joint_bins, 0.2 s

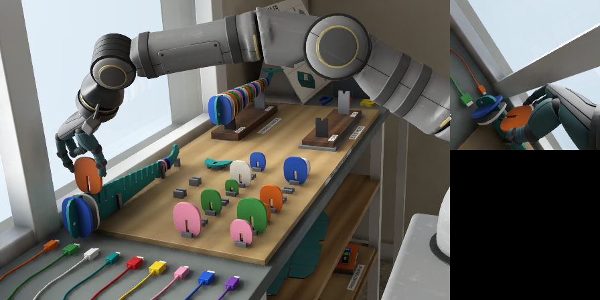R joints -11 49 14 50 -38 54 28, 668 140 116, 0 -21 -98, 100 2 -1, 33, tips 13 7 105, 12 67 105, 5 38 53. Torso joints 517. Base. Camera 52 847 457, 42 -84 -34, -90 -43 -6

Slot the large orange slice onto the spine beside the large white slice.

128 129 128 129 128 127 129 55 128 128 128 128 128 128 128 128 128 128 128 128 128
